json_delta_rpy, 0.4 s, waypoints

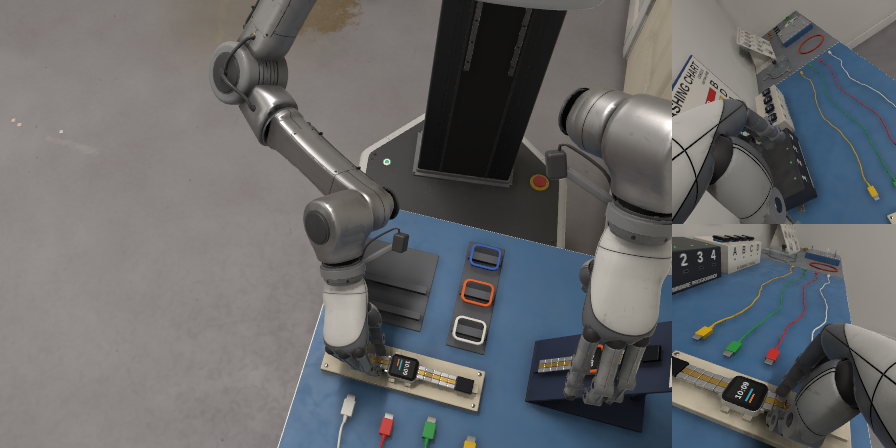R 636 -137 28, 12 40 -91, 99 -11 9, 7, tips 16 34 134, 17 66 136, 7 49 68, -11 46 60. L 691 80 371, 0 0 -100, -100 0 0, 104, tips 9 10 133, 25 -112 135, 6 -113 135, -11 -113 131. Camera 1021 -121 1155, -47 -9 -88, -17 99 -1

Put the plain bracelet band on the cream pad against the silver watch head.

{"right": {"position": {"x": 2.2, "y": -0.1, "z": -1.4}, "rotation": {"roll": 0.7, "pitch": 4.8, "yaw": 0.0}, "grip": 0.00, "thumb": {"thumb_x": -0.1, "thumb_y": 8.3, "thumb_z": -1.9}, "index": {"index_x": 1.4, "index_y": -10.4, "index_z": -3.0}, "middle": {"middle_x": -0.2, "middle_y": 0.1, "middle_z": 0.0}, "ring": {"ring_x": 0.0, "ring_y": -0.4, "ring_z": 0.8}}, "left": {"position": {"x": 0.0, "y": 0.1, "z": 0.0}}}
